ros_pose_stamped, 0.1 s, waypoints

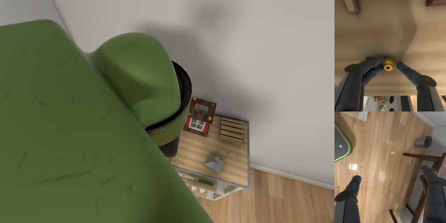R 339 -316 111, 40 -15 -90, 85 -31 43, 126, tips 0 -75 146, 12 74 147, -12 74 147. L 256 493 33, -14 -7 -99, 63 -78 -3, 27, tips 0 23 145, 12 -22 146, -12 -21 147. Base. Head 68 55. Camera 59 68 998, 22 54 -82, 93 -38 0
right_pose: {position: {x: 0.3394, y: -0.3164, z: 0.1105}, orientation: {x: 0.800, y: 0.559, z: 0.125, w: 0.179}}
right_gripper: {position: 0.1261}
right_thumb: {thumb_x: 0.0000, thumb_y: -0.0749, thumb_z: 0.1456}
right_index: {index_x: 0.0115, index_y: 0.0737, index_z: 0.1467}
right_middle: {middle_x: -0.0115, middle_y: 0.0737, middle_z: 0.1467}
left_pose: {position: {x: 0.2559, y: 0.4934, z: 0.0327}, orientation: {x: 0.940, y: 0.332, z: -0.079, w: 0.011}}
left_gripper: {position: 0.0270}
left_thumb: {thumb_x: 0.0000, thumb_y: 0.0226, thumb_z: 0.1452}
left_index: {index_x: 0.0115, index_y: -0.0222, index_z: 0.1463}
left_middle: {middle_x: -0.0115, middle_y: -0.0209, middle_z: 0.1467}
base: {forward: 0.0000, left: 0.0000, turn_left: 0.000}
head: {pan: 1.181, tilt: 0.952}

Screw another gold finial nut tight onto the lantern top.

right_pose: {position: {x: 0.3392, y: -0.3164, z: 0.1106}, orientation: {x: 0.800, y: 0.559, z: 0.126, w: 0.179}}
right_index: {index_x: 0.0115, index_y: 0.0736, index_z: 0.1468}
right_middle: {middle_x: -0.0115, middle_y: 0.0736, middle_z: 0.1468}
left_pose: {position: {x: 0.2559, y: 0.4935, z: 0.0327}, orientation: {x: 0.940, y: 0.331, z: -0.076, w: 0.011}}
left_gripper: {position: 0.0138}
left_thumb: {thumb_x: 0.0000, thumb_y: 0.0170, thumb_z: 0.1452}
left_index: {index_x: 0.0115, index_y: -0.0167, index_z: 0.1462}
left_middle: {middle_x: -0.0115, middle_y: -0.0139, middle_z: 0.1467}
base: {forward: 0.0002, left: -0.0001, turn_left: 0.000}
head: {pan: 1.176, tilt: 0.953}
